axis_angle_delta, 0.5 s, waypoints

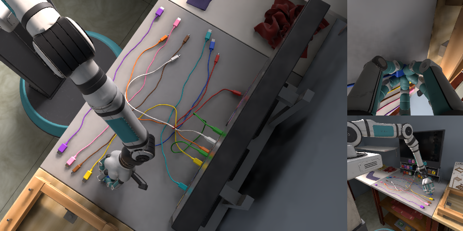R 527 -301 25, -30 -54 -79, -82 -28 50, 11, tips 0 -20 146, 9 -4 140, 6 8 141, -7 8 141, -19 1 144. Base. Camera 748 -244 1274, -11 19 -98, 85 53 1

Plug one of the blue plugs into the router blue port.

position: 0.1 0.1 0.5; gripper: 0.0; thumb: 0.0 1.2 -0.6; index: -0.5 0.3 -0.3; middle: -0.4 -0.5 -0.4; ring: 0.4 -0.5 -0.4; little: 1.5 -0.5 -0.6
base: 0.0 0.0 0.0
